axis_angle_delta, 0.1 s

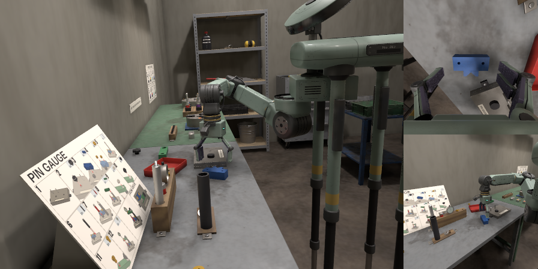R 518 112 72, 0 -1 -100, 96 -28 0, 107. Base. Camera 371 1189 446, 17 -95 -25, -99 -16 -7

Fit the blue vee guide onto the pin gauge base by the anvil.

position: 0.0 0.0 -1.4; rotation: 0.72 -0.69 0.02 0.4
base: 0.0 0.0 0.0
